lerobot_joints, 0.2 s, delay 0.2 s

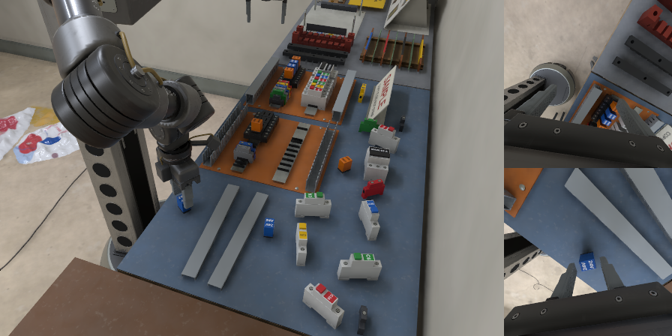R joints 66 54 -122 127 -53 -41 105, 261 -333 51, 0 0 -100, 75 -66 0, 44. L joints 98 79 -127 129 -66 -17 -126, 300 460 172, 0 0 -100, 99 14 0, 110. Torso joints 924. Base. Camera 558 -937 712, -16 73 -66, 98 22 1
{"right_j1.pos": 66.1, "right_j2.pos": 53.9, "right_j3.pos": -122.2, "right_j4.pos": 127.2, "right_j5.pos": -52.6, "right_j6.pos": -40.6, "right_j7.pos": 104.7, "right_grip.pos": 40, "left_j1.pos": 98.5, "left_j2.pos": 79.0, "left_j3.pos": -127.5, "left_j4.pos": 129.4, "left_j5.pos": -65.7, "left_j6.pos": -16.6, "left_j7.pos": -125.6, "left_grip.pos": 100, "t1.pos": 924.3, "forward.pos": 0.0, "left.pos": 0.0, "turn_left.pos": 0.0}

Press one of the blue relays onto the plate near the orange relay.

{"right_j1.pos": 63.2, "right_j2.pos": 53.1, "right_j3.pos": -122.7, "right_j4.pos": 123.4, "right_j5.pos": -47.8, "right_j6.pos": -41.4, "right_j7.pos": 100.6, "right_grip.pos": 14, "left_j1.pos": 98.4, "left_j2.pos": 79.0, "left_j3.pos": -127.5, "left_j4.pos": 129.4, "left_j5.pos": -65.7, "left_j6.pos": -16.6, "left_j7.pos": -125.6, "left_grip.pos": 100, "t1.pos": 924.5, "forward.pos": 0.0, "left.pos": 0.0, "turn_left.pos": 0.0}
